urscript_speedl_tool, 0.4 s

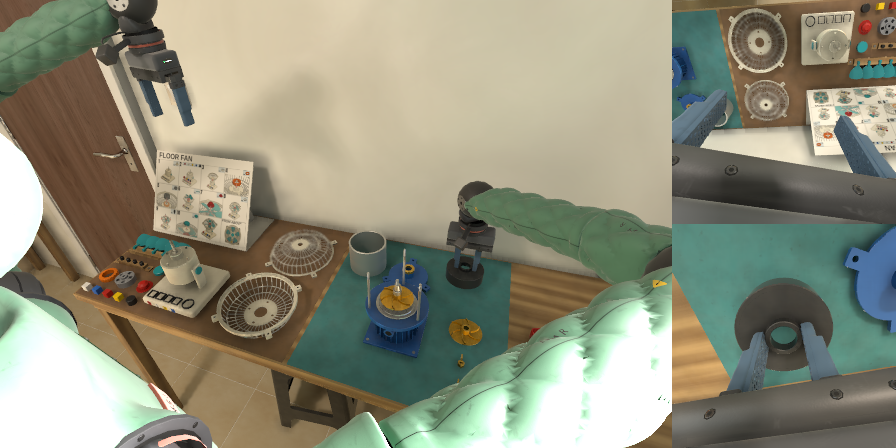R 296 704 737, 0 100 0, -93 0 38, 35. L -358 237 740, 0 100 0, -78 0 63, 110. Base. Camera 1571, -5 59 81, 100 8 0

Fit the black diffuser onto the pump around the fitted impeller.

speedl(in_tool([0.093, 0.065, -0.204, 0.00, 0.00, 0.00]), a=5) # right
rq_move(200) # right
speedl(in_tool([0.001, 0.001, 0.000, 0.00, 0.00, 0.00]), a=5) # left
rq_move(0) # left
set_base([0.000, 0.000, 0.000])
